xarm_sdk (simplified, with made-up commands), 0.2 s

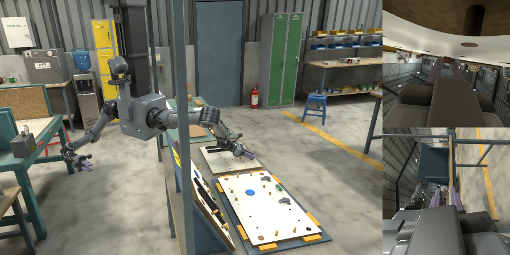R 380 -85 44, 0 100 0, 20 0 -98, 24. L -293 668 39, -47 74 -47, -84 -54 0, 29. Base. Camera 1062 1237 821, -73 -57 -37, -60 80 -4
right.set_servo_cartesian([379.8, -84.6, 44.2, -90.3, -11.6, 0.2])
right.set_gripper_position(213)
left.set_servo_cartesian([-292.9, 668.3, 38.6, 179.8, 61.7, -57.8])
left.set_gripper_position(264)
base.move(0.0, 0.0, 0.0)

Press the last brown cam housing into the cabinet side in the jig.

left.set_servo_cartesian([-292.9, 668.3, 38.5, 179.8, 61.7, -57.8])
left.set_gripper_position(0)
